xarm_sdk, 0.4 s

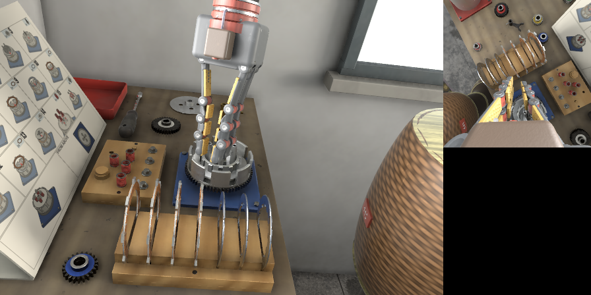R 502 123 977, 0 28 -96, 97 -23 -6, 19. Base. Camera 432 551 1256, 11 -83 -55, -97 -20 12
arm.set_servo_cartesian([501.8, 122.6, 976.6, -176.1, -15.9, 75.4])
arm.set_gripper_position(120)
base.move(0.0, 0.0, 0.0)

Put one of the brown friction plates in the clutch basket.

arm.set_servo_cartesian([501.9, 161.7, 975.3, -179.4, -21.8, 98.9])
